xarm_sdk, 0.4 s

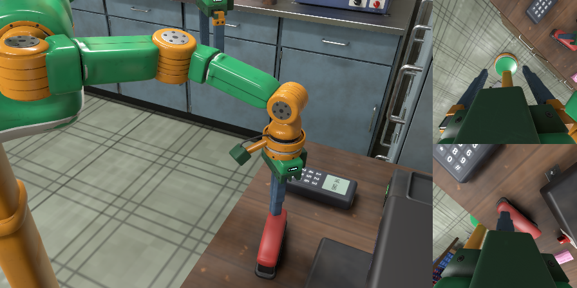R 438 -262 55, 0 1 -100, 0 -100 -1, 0. L 390 -12 260, 0 0 -100, 0 -100 0, 80. Camera 170 -737 587, 25 77 -58, 95 -30 0
right.set_servo_cartesian([437.8, -261.9, 55.0, -179.7, -0.2, 0.0])
right.set_gripper_position(0)
left.set_servo_cartesian([390.2, -11.5, 260.0, 180.0, 0.1, 0.1])
left.set_gripper_position(850)

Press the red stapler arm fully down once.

right.set_servo_cartesian([434.9, -266.0, 90.6, -179.5, 0.0, 0.0])
right.set_gripper_position(425)
left.set_servo_cartesian([390.7, -13.4, 259.9, 180.0, 0.0, 0.1])
